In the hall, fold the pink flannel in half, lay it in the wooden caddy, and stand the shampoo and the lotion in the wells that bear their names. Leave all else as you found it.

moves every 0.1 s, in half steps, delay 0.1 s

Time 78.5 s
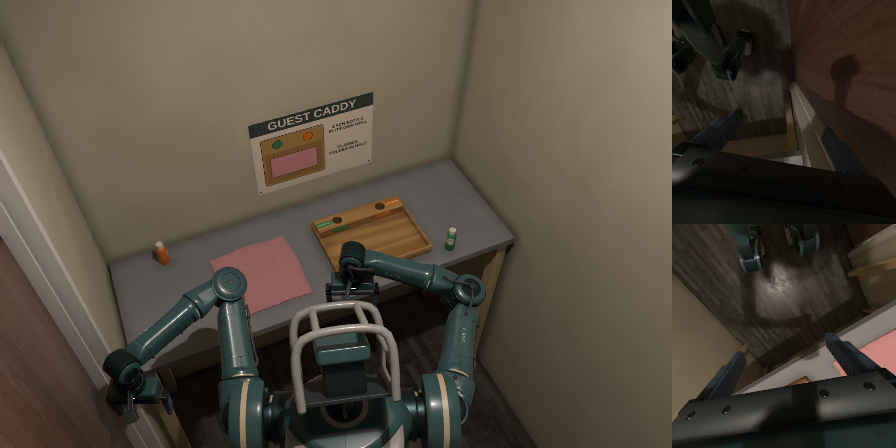C548 R507859495500600500400500500110e577823477 L378859420500600501400500500110e429808474

hold
B502498502
B507494507
B515488515
B522483522
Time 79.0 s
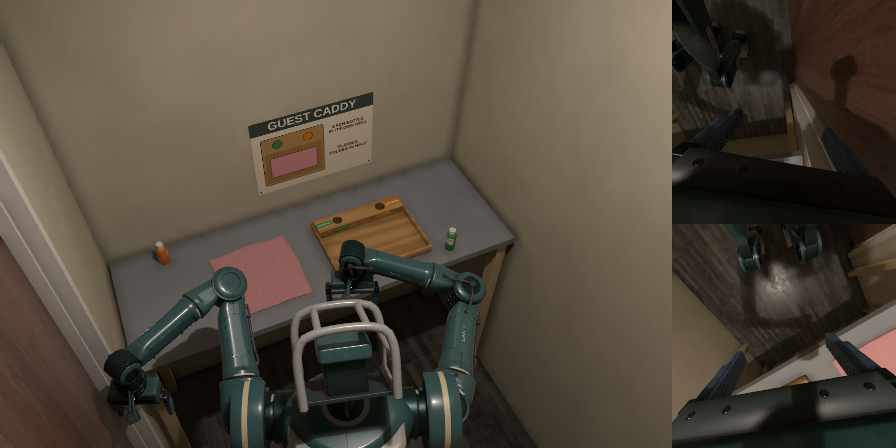C548 R507859497500600500400500498110e577823482 L379859420500600501400500498110e430808476

B529478529
B535473534
B540470539
B542468542
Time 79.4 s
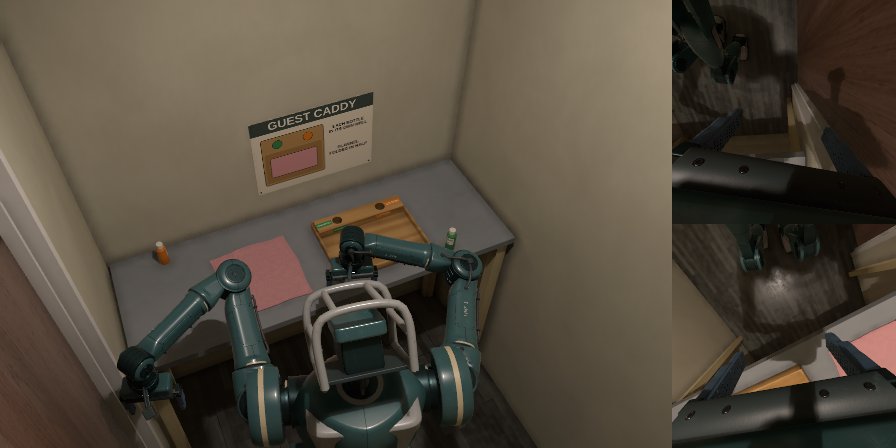C548 R507859512500600500401500488110e579823504 L388858423500600501401500488110e432808483

B545466545
B545466545
B545467544
B543468542
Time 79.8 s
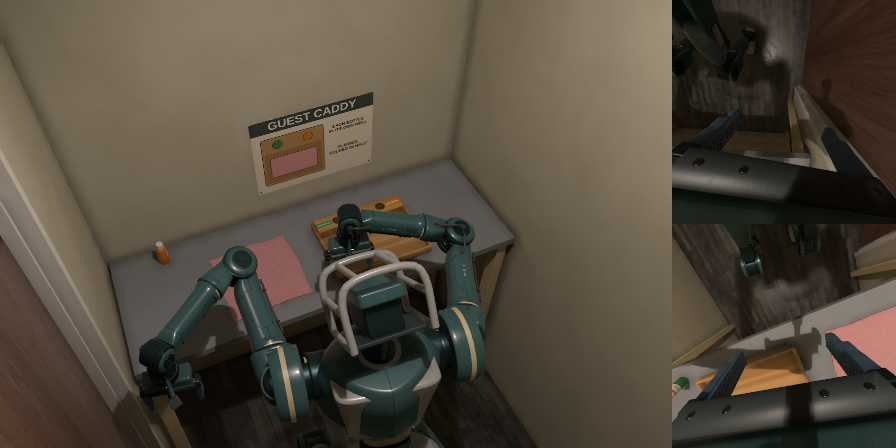C548 R505859532500600500403500475110e577823533 L398858427499600501403500475110e434808493

B540470539
B534473534
B529477530
B523482523
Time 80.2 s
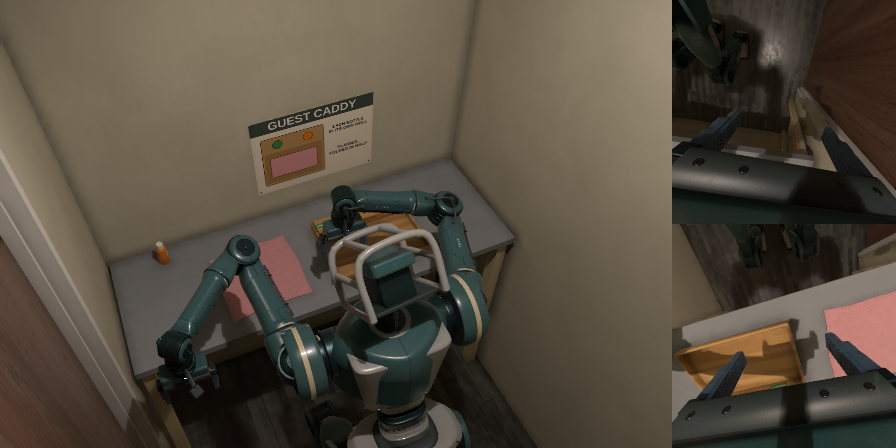C548 R501859548500600500406500465110e572823556 L406858432499600501406500465110e435808501

B516488516
B508493509
hold
hold
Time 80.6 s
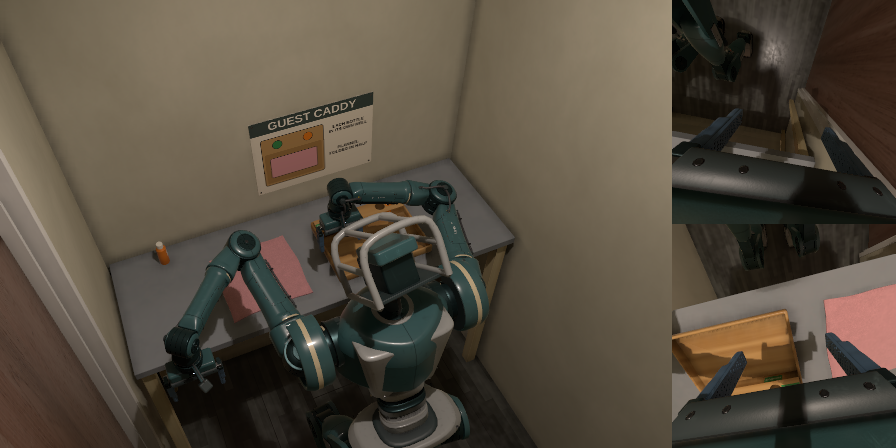C548 R500859552500600500408500462110e571823563 L408859433499600501408500462110e435808503

hold
hold
hold
hold
R500500500500500500460 L517480492491500495460
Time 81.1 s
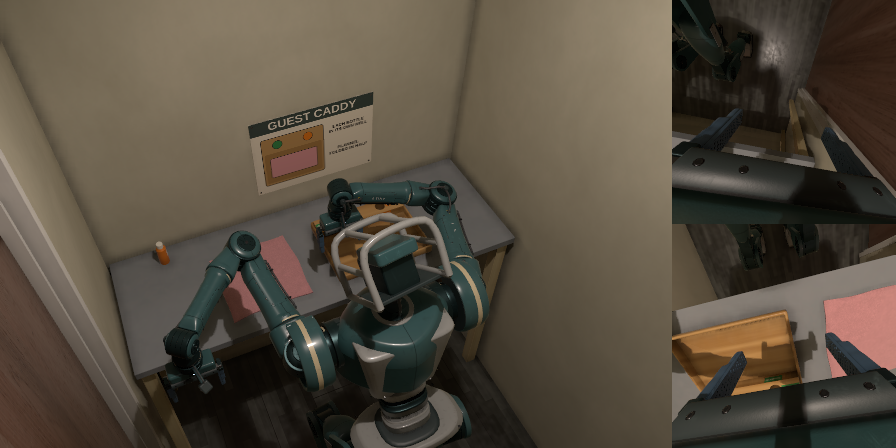C548 R500859552500600500408500462110e571823562 L408859433499600501408500462110e435808503

R500500500500500500460 L534456484485500490460
R500500500500500500460 L550436478478500484460
R500500500500500500460 L561424473474500481463
L567418474471500479500
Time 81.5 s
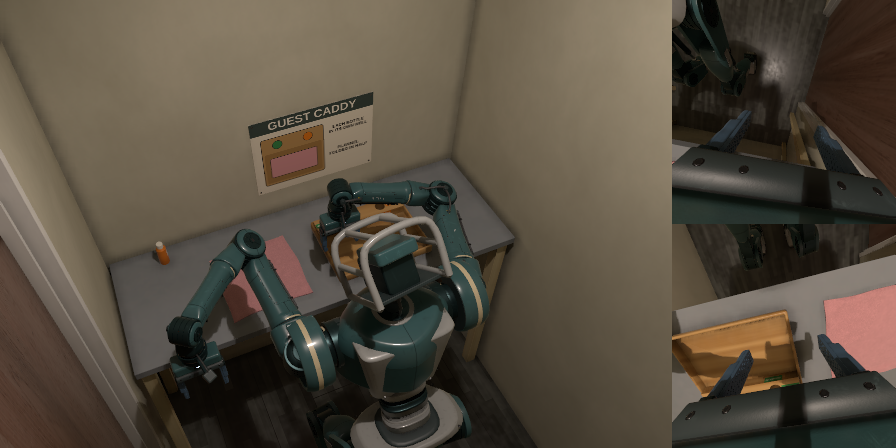C548 R499859552500600500408500462082e571823562 L418846429509599486408503462079e439808506

L569412474469500479500
L569412474471500479500
L572412475473498477500e519488504
L570414480475494479500
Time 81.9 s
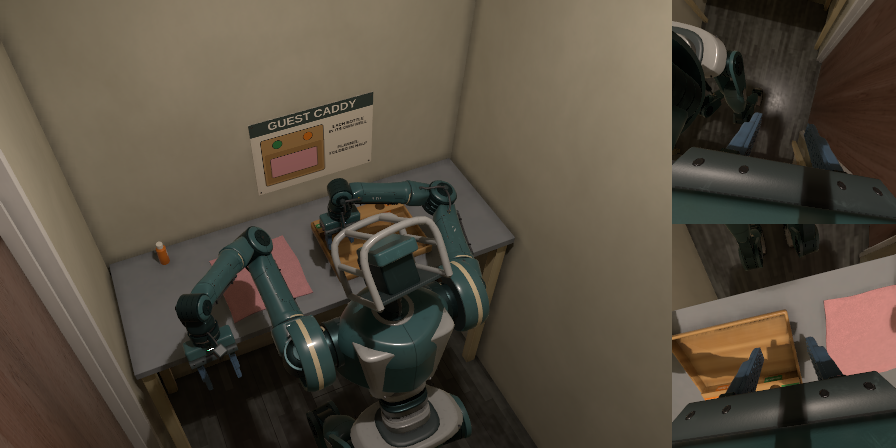C548 R500859552501600500408500462060e571823562 L433828424524591466409509460060e443807508

L571414484476488483500
L571416491476480489500
L572416497477474491500
L574418509477472493500
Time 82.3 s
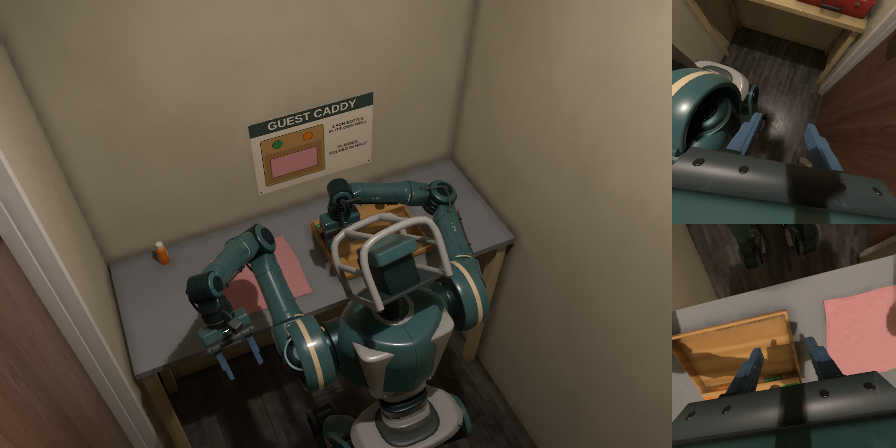C548 R500859552500600500408500462060e571823562 L448810421537582455416509447060e444806507

L576422525479470494500e504496500
L572436550483468496500
L565454571487468495500
L549478589491468495500
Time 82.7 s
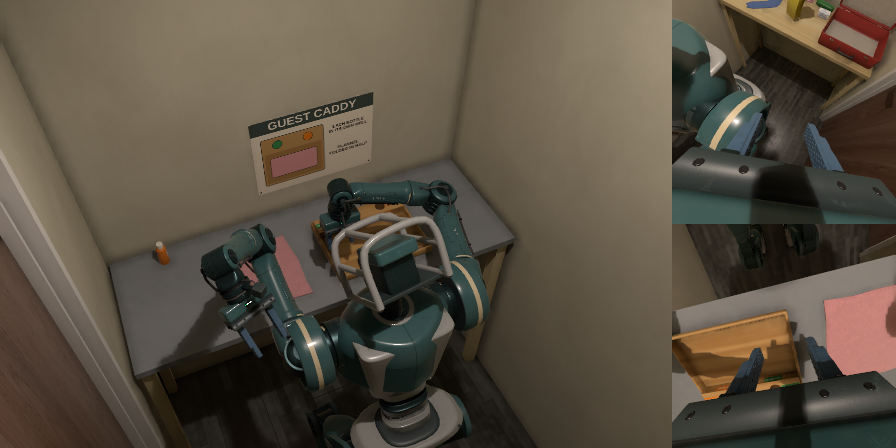C548 R500859552500600500408500462060e571823562 L463796431549575455430503429060e445808509

L534498599496468497500
L520510586498474498500e504550516
L510516569500478498500e499544510
L505516558502480498500e454550489
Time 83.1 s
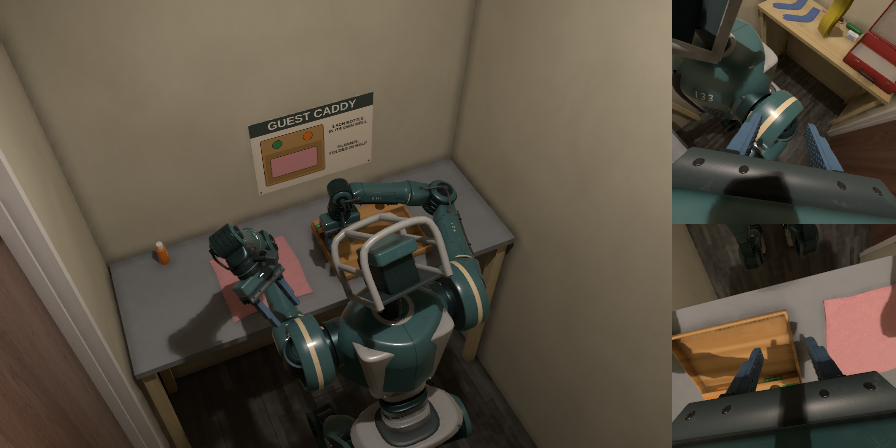C548 R500859552500600500408500462060e571823562 L469797449558572463444502417060e445819512

L503516556502482498500e383568447
R494502501500506500500 L501520558502482500500e342574404
R488504503500512500500e494484497 L497524561502482500500e356560386
R488504503500514500500e498478496 L497526561502482500500e395542396
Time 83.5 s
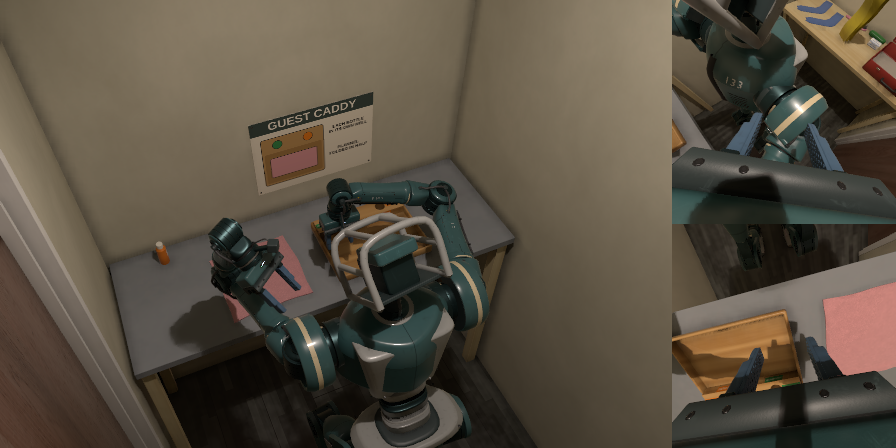C548 R498860552500600500406500466060e570822562 L469801461563572471456503410060e419832495

R485504506500520500500e489484495 L495530573500478500500e423532396
R477508509500528500500e479494496 L491540590500472502500e434528403
R467510510500534500500 L481548597498468504500e454526419
R467512512500538500500 L477554597497468506500e471522439
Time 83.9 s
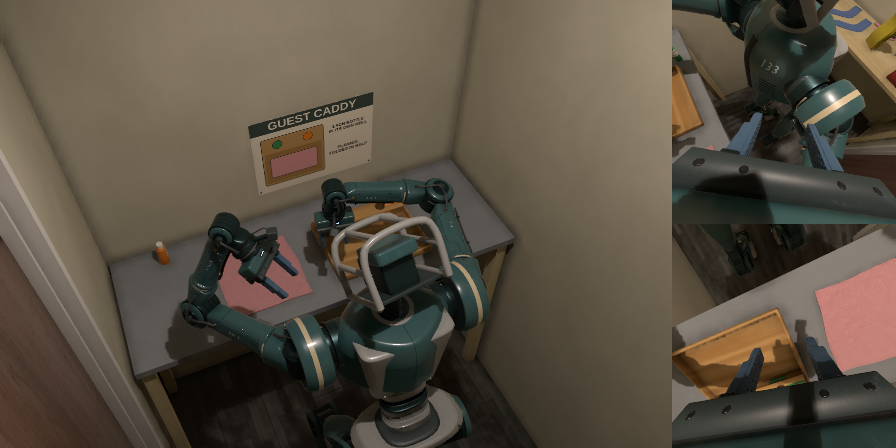C548 R494861554501600500401501485060e566820561 L467809479566573483473501404060e405838476

R467512512500538500500 L471556594497470508500e477512446
R467510512500538502500 L466558591495470513500e483506458
R467510510500540502500 L460560587494470515500e488500467
R467512510500540500500 L456564584492470517500e491496473
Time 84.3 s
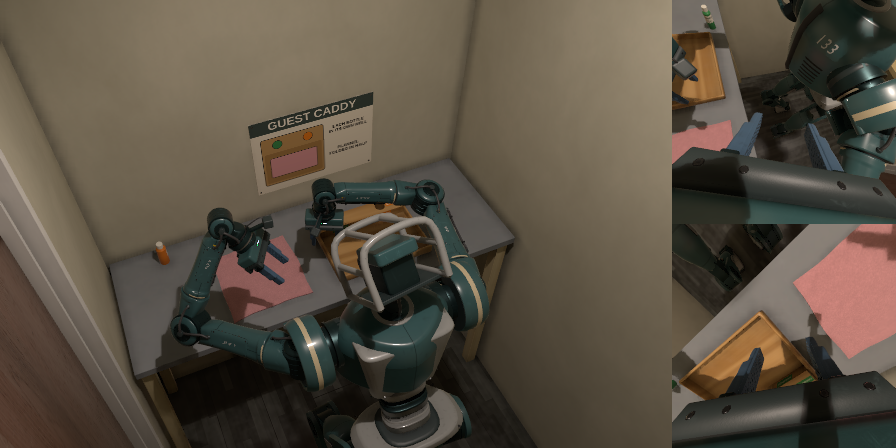C548 R487863556500600500401500514060e560820560 L460821498562578493495495400060e402841467

R467512510500538500500 L451564578490470519500e488484467
R467512510500538500500 L446566573490470521500e488474467
R467510512500538500500 L442564569490470521500e491470475
R467510512502538500500 L441564563491472523500e494470483
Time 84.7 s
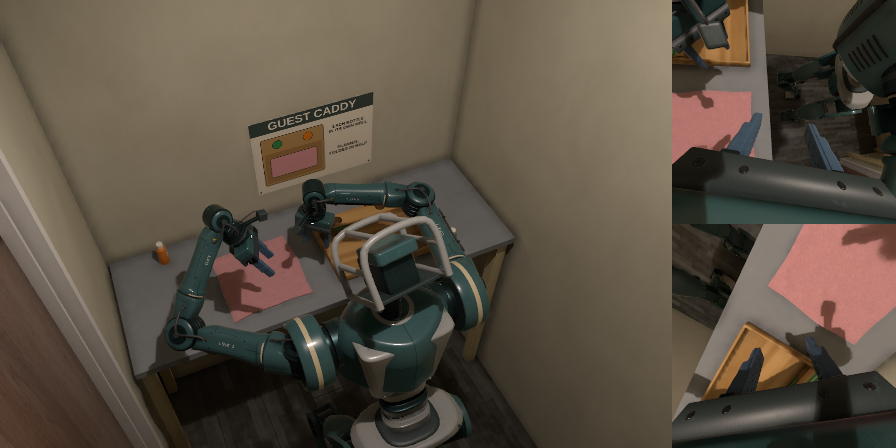C548 R480866558501600499409501541060e553821558 L449835514552586498517488402060e399836461

R465510512502538502500 L439564560491472525500
R465512510500538502500 L436562556493472525500
R467512510500538500500 L434564554495480527500
R467510512500538500500 L430566553500490530500
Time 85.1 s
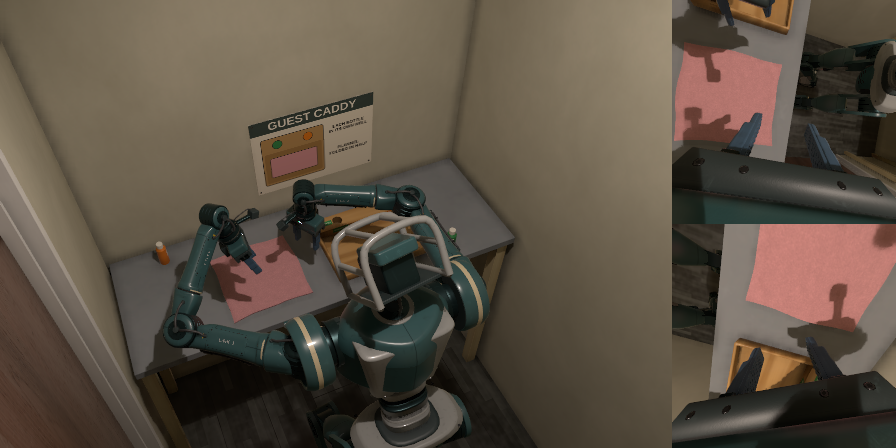C548 R472868561501600500424501565060e546821555 L435849526536593500537486408060e400835463

R467510512500538502500 L428568553502496532500
R467512512500538502500 L426568551502500532500
R467510510500536500500 L427564549500500532500e502474514
R471508510502532500500 L436556542501500528500e501474512
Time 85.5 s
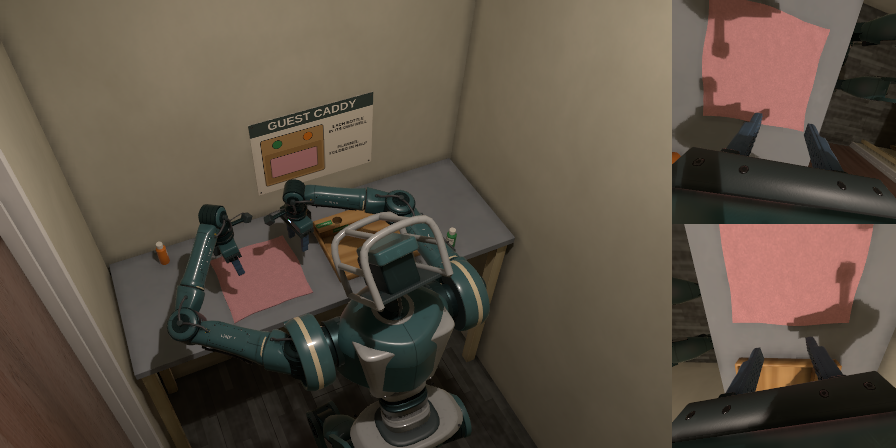C548 R465871563500600499446501584060e539822551 L419864536514599499540494408060e401835467

R479506507502526500500 L447542532503500524500e504490514
R483506506500520500500 L461532527502500518500
R490504503500512502500 L476516519501500512500
R496502500 L491508509
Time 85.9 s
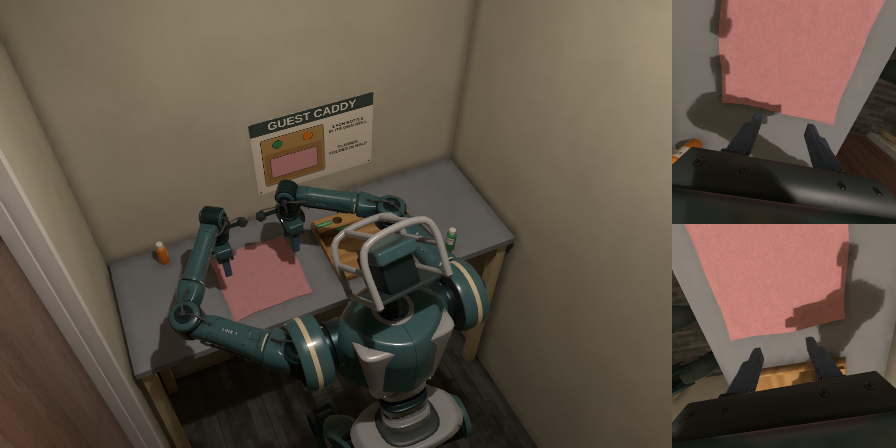C548 R461872564500600500459500591060e534823548 L410872541500600500540499409060e402834469

hold
R500500500500500500500
R500500500
R500518500 L498518496
R498540498500498500500 L493546491500498500500
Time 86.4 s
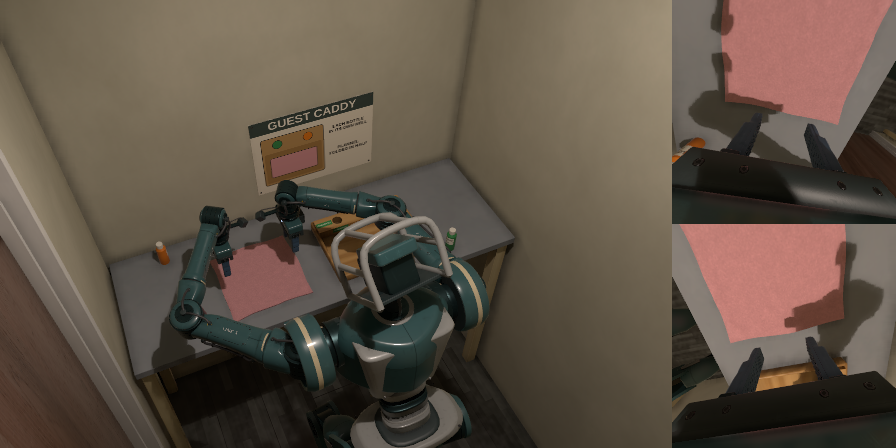C548 R461872564500600500460500591060e534824548 L410872542500600500540500408060e402834469

R496558497 L491574489500496500500
R498564496500496500500 L493590491
R500558498 L495586493
R500544500 L500574496
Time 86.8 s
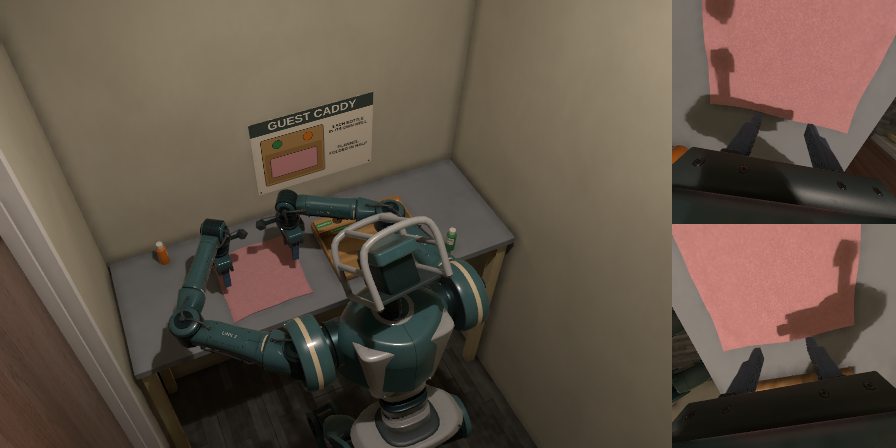C548 R461884564500600500458500591060e534830549 L409888540500600500542500409060e401841465

L500548500
R500500500 L500524500
L500510500
R500500500 L500508500
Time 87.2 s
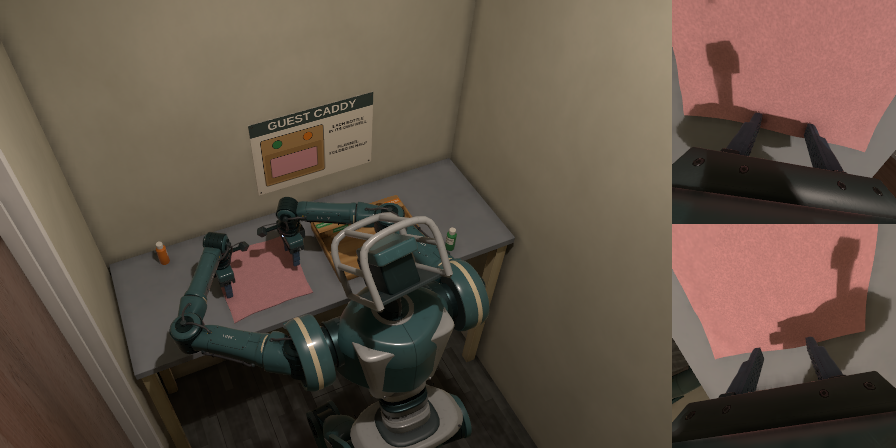C548 R461888564500600500458500591060e534831549 L408897540500600500542500409060e401844465

R500504500 L500508500
R500504500 L502508500
hold
R498502500
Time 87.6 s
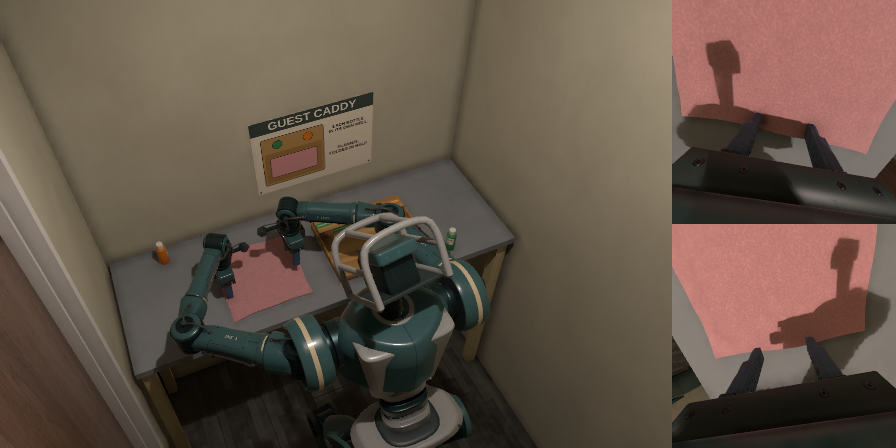C548 R461888564500600500458500591060e534831549 L408897540499600500542501409060e401844465

hold
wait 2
R500502500
hold
R500504502
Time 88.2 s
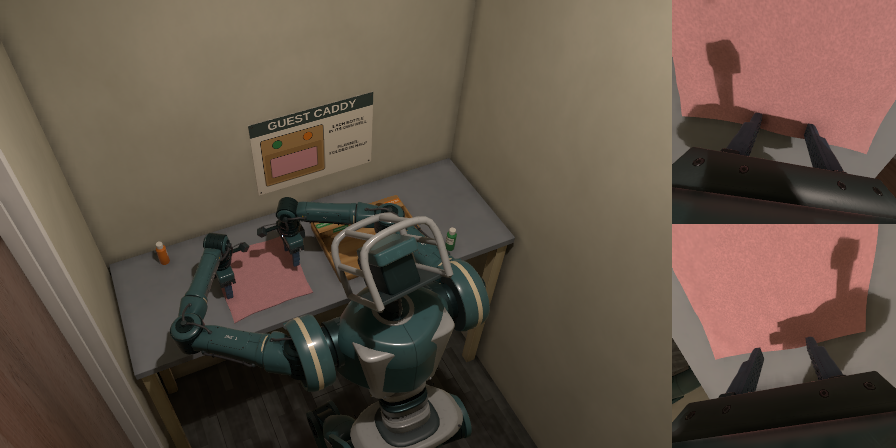C548 R461889564500600500458500591060e534832549 L408897540499600500542500409060e401844465

R500504502 L500506500
hold
R500502500
hold
R498502500
hold
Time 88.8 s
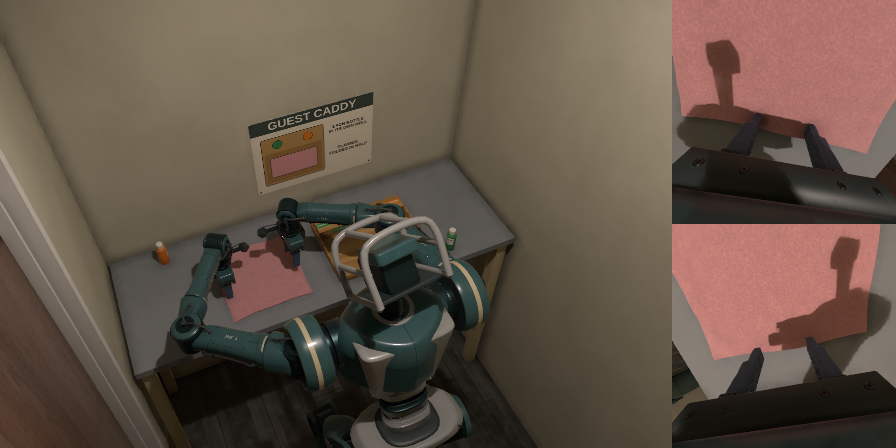C548 R461889564500600500458500591060e534832549 L408897540500600500542500409060e401844465

hold
hold
R500502500
R500504500
L502508500
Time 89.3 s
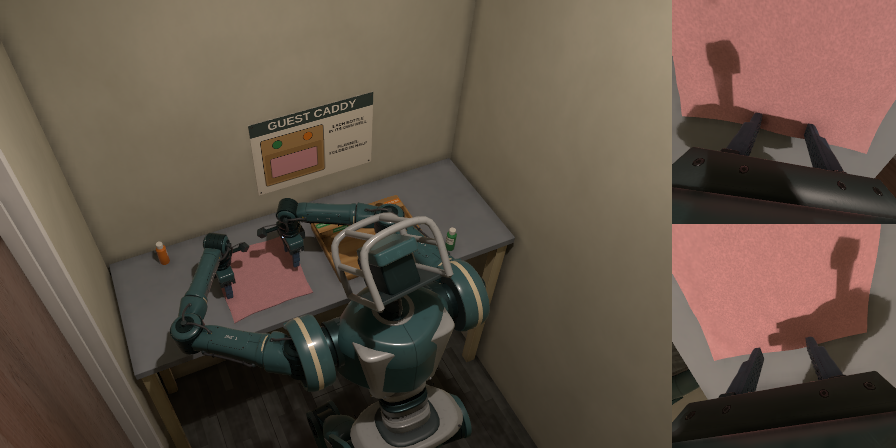C548 R461890564500600500458500591060e534832549 L408897540500600500542500409060e401844465

R500504502
hold
R500504500
L500506500
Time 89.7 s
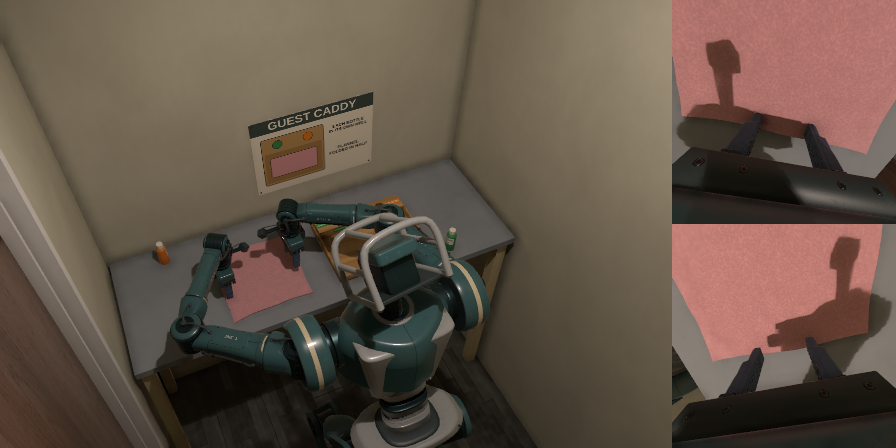C548 R461890564500600500458500591060e534832549 L408897540499600500542500409060e401844465

hold
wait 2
R498502502
R498504502
R500504500 L502508500
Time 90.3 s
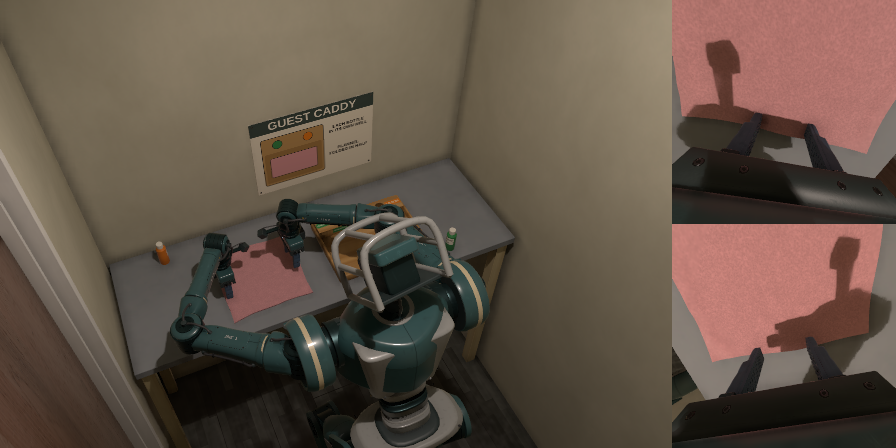C548 R461891564500600500458500591060e534833549 L408897540500600500542500409060e401844465

R500504500
R500504500
hold
L500506500
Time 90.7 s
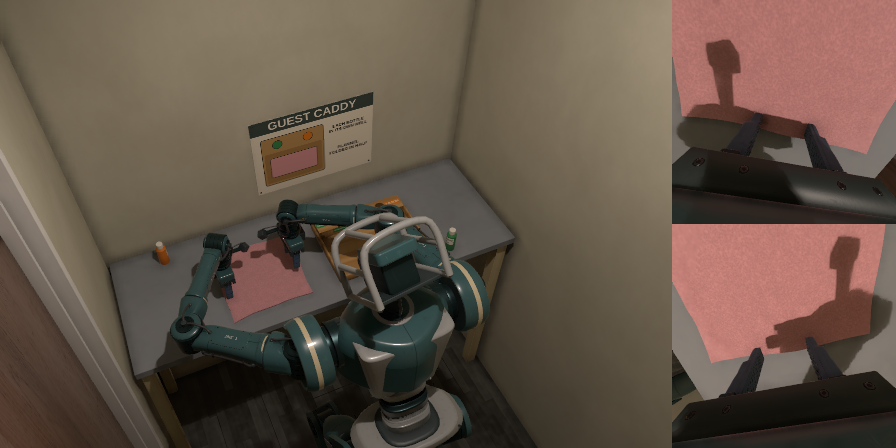C548 R461891564500600500458500591060e534833549 L408897540499600500542500409060e401844465

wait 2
R500502500500500500460 L502506500500498498490
R500502500500500500460 L502508500500498498490
R498500500500500500460 L500508500500500500490
R498500502500500500460 L500506500500500500490
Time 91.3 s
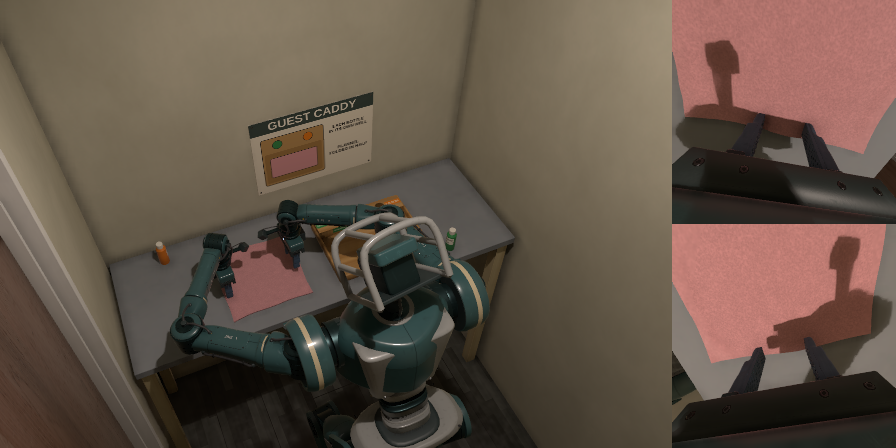C548 R461891564500600500458500591046e534833549 L409897540500600500543500410049e401844465

R498500500500500500460 L500506500500500500490
R500502500500500500467 L498506500500500500490
L498508500500500500490
L498508500500500500490
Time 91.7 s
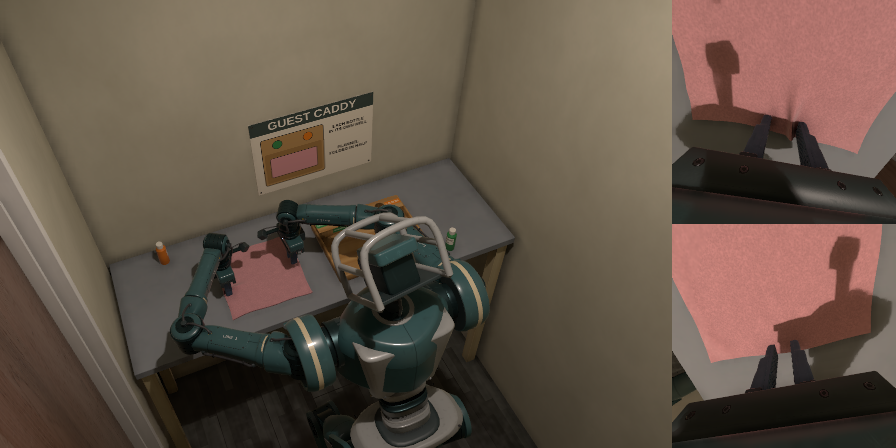C548 R461891564500600500458500591010e534833549 L409897540500600500543500410031e401844465

L498506500500500500490
L500506500500500500490
R498504500 L500508500500500500490
L500508498500500500492
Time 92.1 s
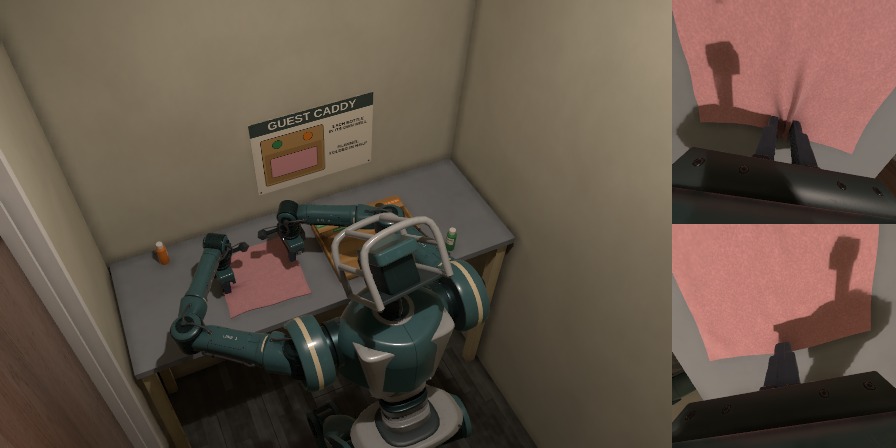C548 R461891564500600500458500591000e534833549 L409897540500600501543501410014e401844465

R500504500 L500508498498500500493
R500504502 L500508498498500500495
R500504502
R500504500
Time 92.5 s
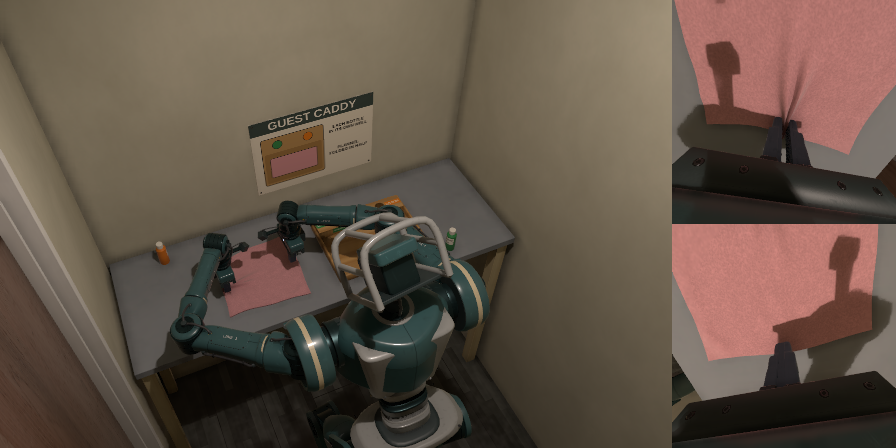C548 R461892564500600500458500591000e534834549 L409897540500600501543501410007e401844465

hold
hold
R498502500500500498540
R498504500500500498540
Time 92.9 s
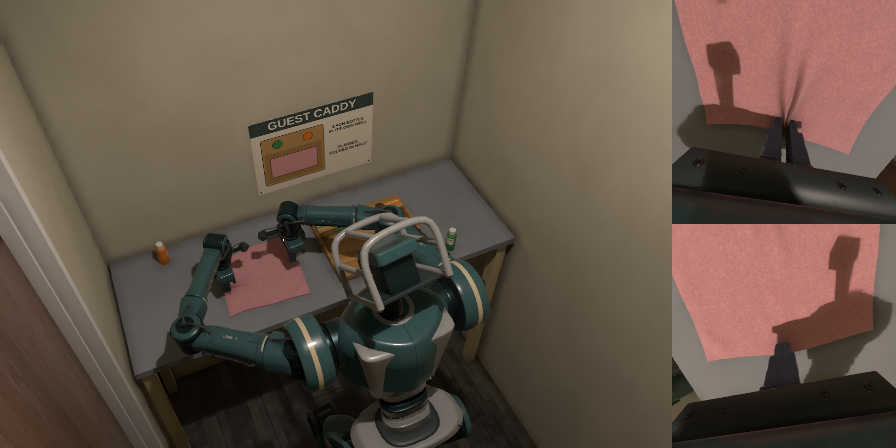C548 R461893564500600500458500591000e534834549 L409897540500600501543501410007e401844465

R498508498500500500540
R498512500500500500540
R498514500500500500540
R496514500
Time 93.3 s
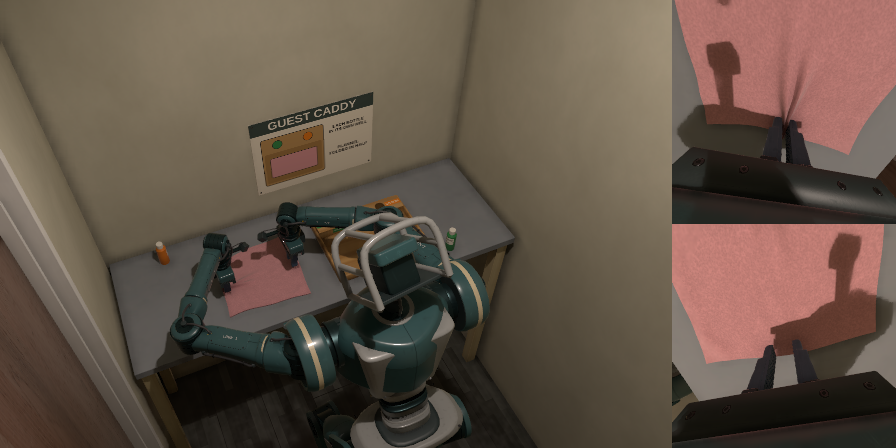C548 R461894563500600500457500590034e533835548 L409897540500600501543501410007e401844465

R496512500
R498512500
R498510498
hold
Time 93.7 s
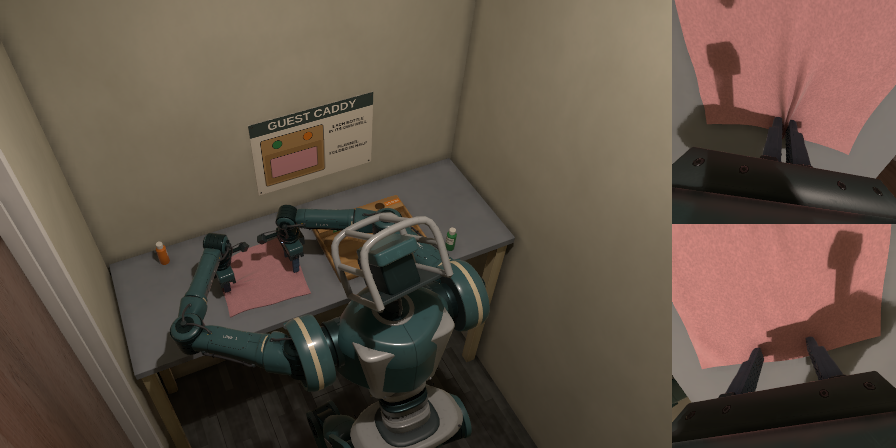C548 R460897564500600500458500591060e533836548 L409897540500600501543501410007e401844465

R498502500
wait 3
R500502500
R500506500
hold
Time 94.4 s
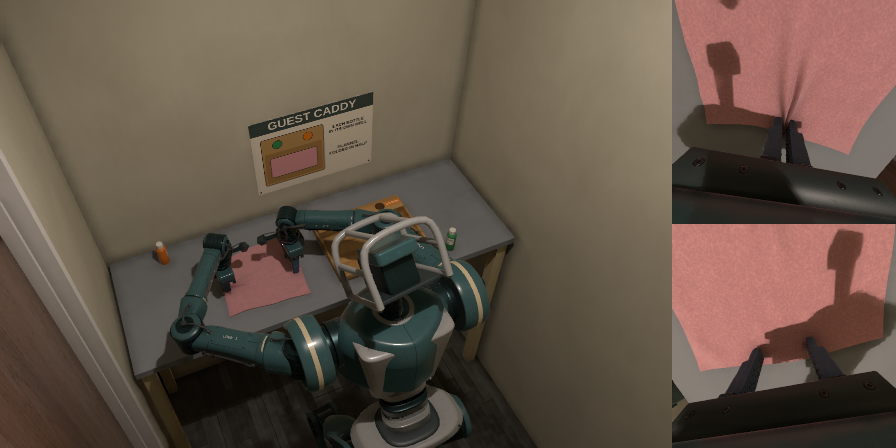C548 R460898563500600500457500591060e533836548 L409897540500600501543501410007e401844465

hold
R498504500
hold
R500506500
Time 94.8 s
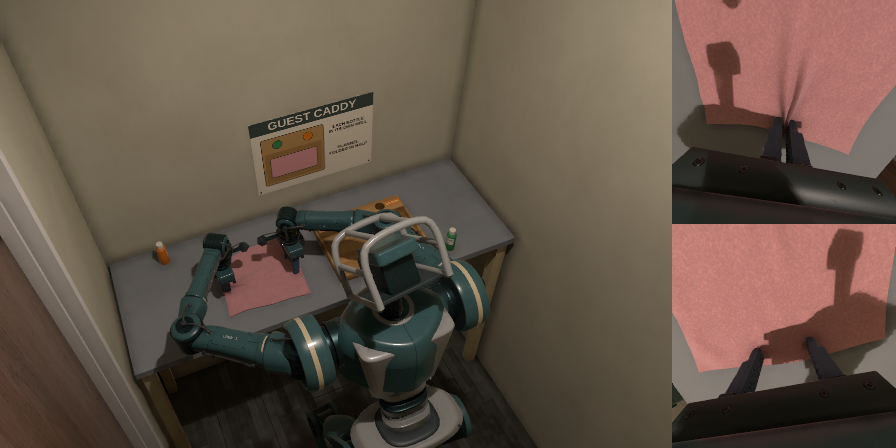C548 R460898563500600500458500591060e533837548 L409897540500600501543501410007e401844465

hold
hold
R498504500500500500490
R498506500500500500490
R500506500500500500490
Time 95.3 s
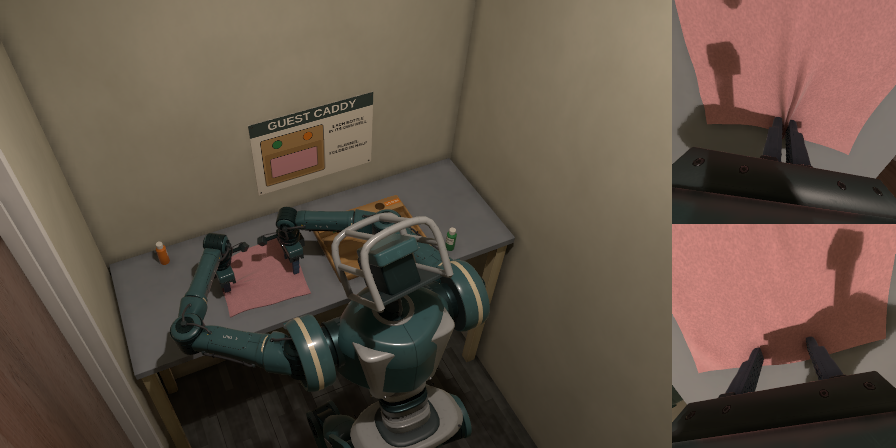C548 R460898563500600500457500590052e533837548 L409897540500600501543501410007e401844465

R500506502500500500490
R500506502500500500490
R500506502500500500490
R500506502500500500490
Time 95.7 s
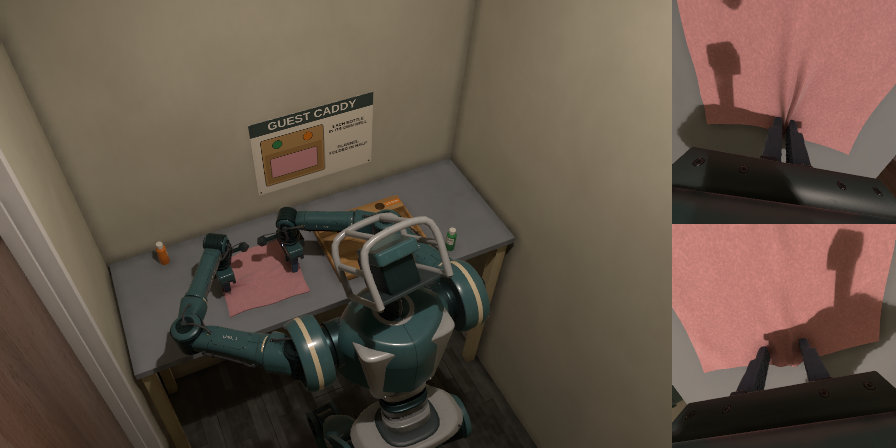C548 R460898563500600500457500590042e533837548 L409897540500600501543501410007e401844465

R500508502500500500490
R500508502500500500490
R500506502502500500490
R500506502502500500490
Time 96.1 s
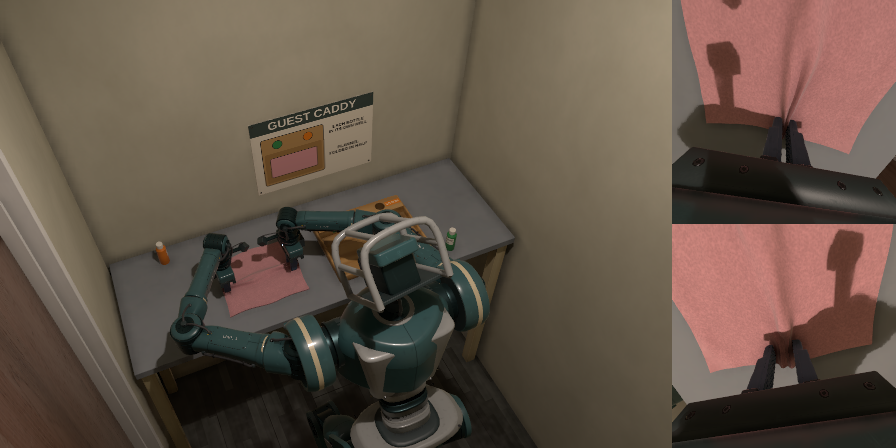C548 R460898563500600500457500590024e533837548 L409897540500600501543501410007e401844465

R500508502500502498490
R500508502500502498492
R500506502500500500492
R500506502500500500495
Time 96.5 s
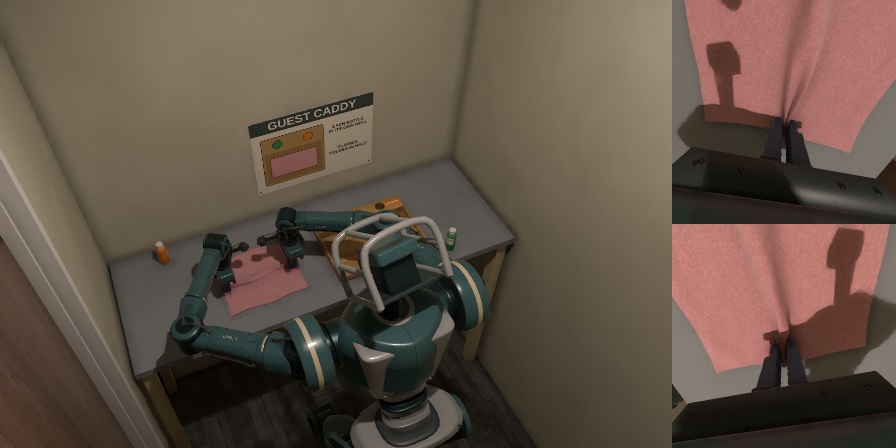C548 R460898563500600500458500591009e533837548 L409897540500600501543501410007e401844465

hold
R500508502
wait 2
R500478502 L500478498
R500448502 L500448498
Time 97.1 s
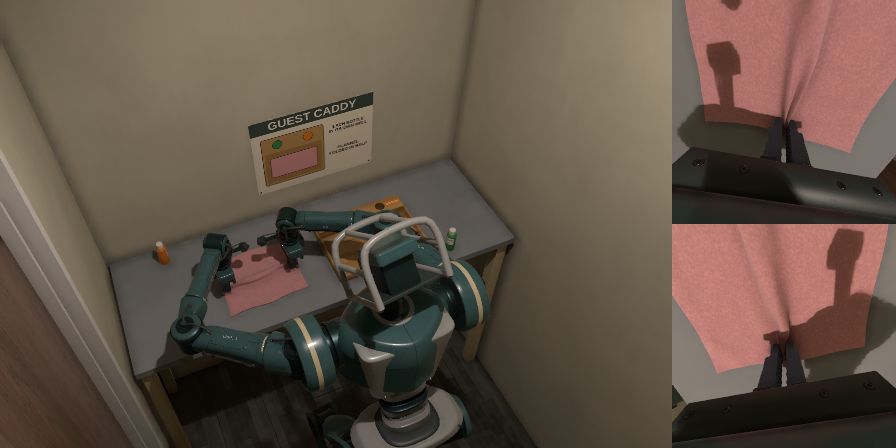C548 R460898563500600500458500591008e533836548 L409897540500600501543501410007e401843465

R500416502502498502500 L500416498500498502500
R502400504502496502500 L502398498502496502500
R508394513504492502500 L510392503504492503500
R515396522506490501500 L521394508504490503500
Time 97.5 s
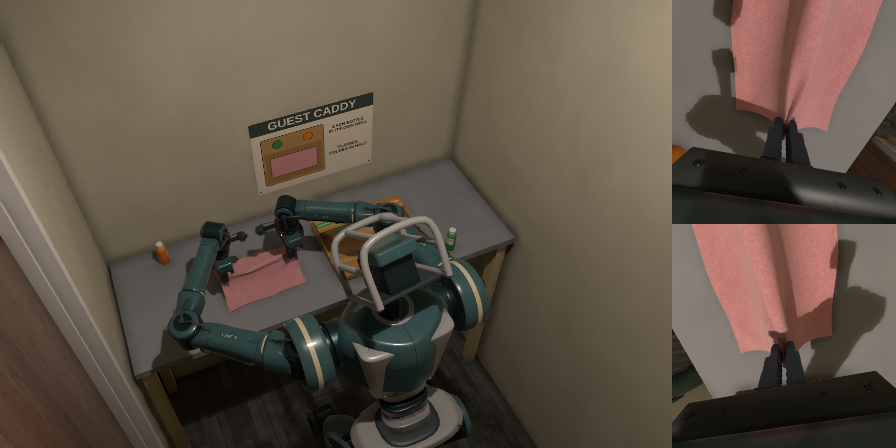C548 R460880564499600501456499590007e534826548 L409879539499600502544502410007e401836466

R531402537506490503500 L539402520504490503500
R546416549506490503500 L554416532504490503500e519448544
R562438563506490503500 L572438546504490503500e526438551
R573456570506490503500 L583458553507490505500e533446558
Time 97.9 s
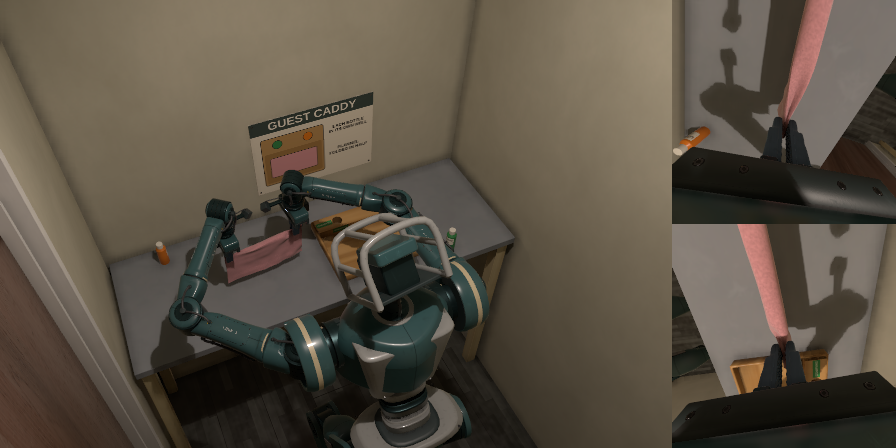C548 R468861573497600506450493586007e543817552 L419859545496600505550506414007e404826474

R577476575507490505500 L589478558506490503500
R580492577506490503500 L590494560506490503500
R582498579506490503500 L592500562506490503500
R580500577506490503500 L592500560506490503500
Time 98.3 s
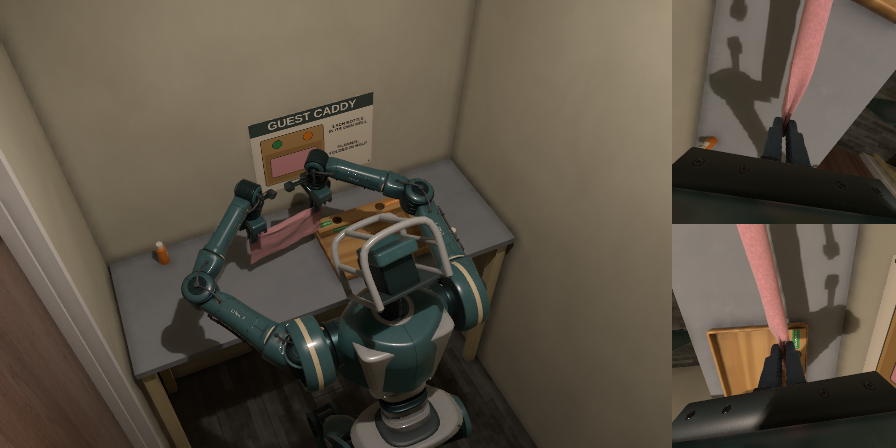C548 R484856589493599510444488582007e559816559 L438855557493599509556511418007e414821488

R573500570504490503500 L583500555506492503500
R562500561504492503500 L572500548506492503500
R548500549504494502500 L557500538504494503500
R534500534504496500500 L540500528504496502500
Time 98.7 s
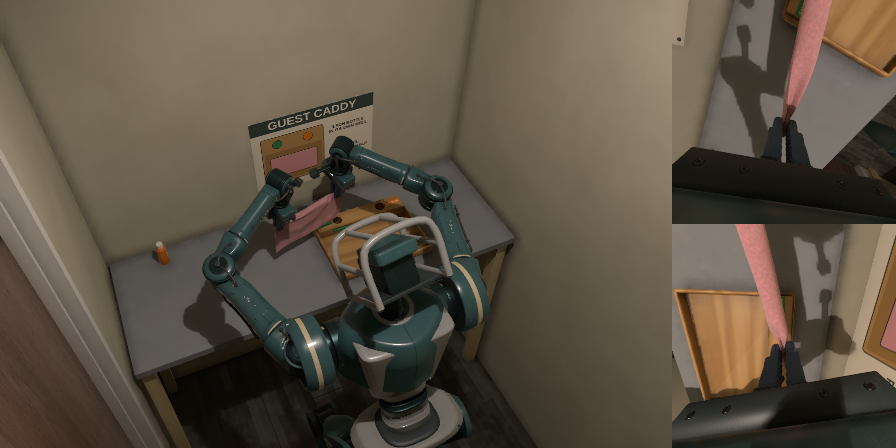C548 R499856603489599513439483578007e570817561 L455855568490599512561515422007e425819500

R518500518 L520500514
R507500505502498500500 L506500503
L500500500
hold
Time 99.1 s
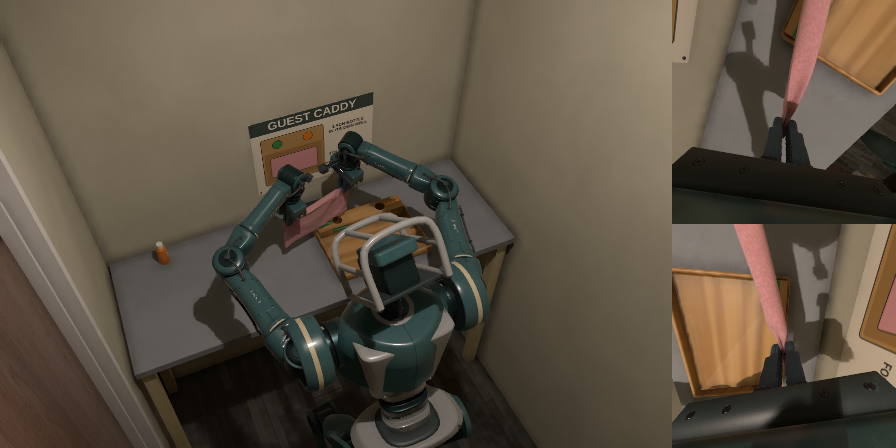C548 R503856606490598514438483576007e572817562 L459855571489599513562517423007e427819501

hold
B500500494
B502501481
B504501463
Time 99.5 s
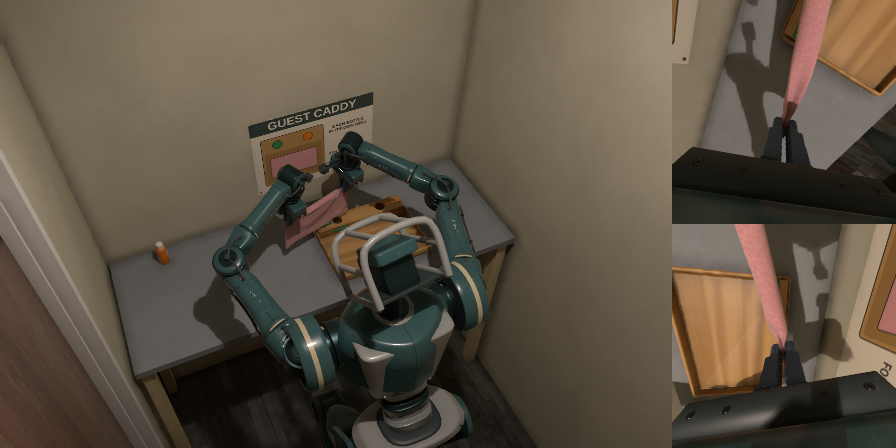C548 R504856606490598514439483577007e574817561 L460855572490599513561517422007e428819504

R500502502 B506500447
R500502502500500502500 B507500437
L502500500500500502500 B507500436
B506501442
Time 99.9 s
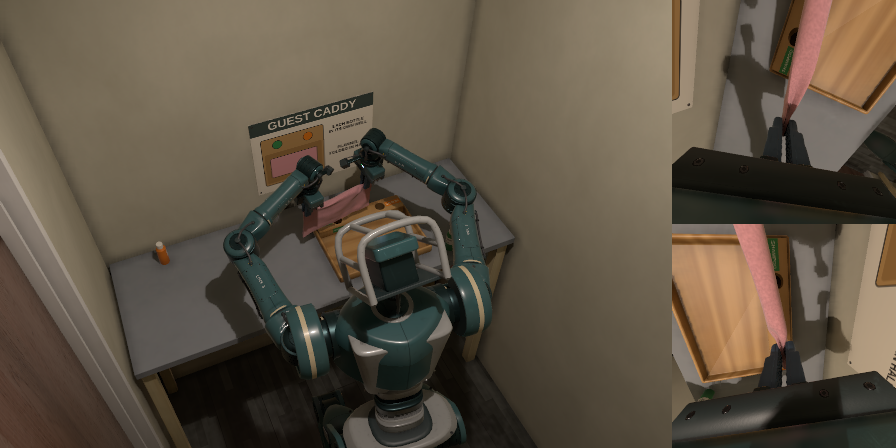C548 R528856612492598516452482586007e591817555 L479855584492599515548517414007e438819524

B505501454
B503500469
hold
hold
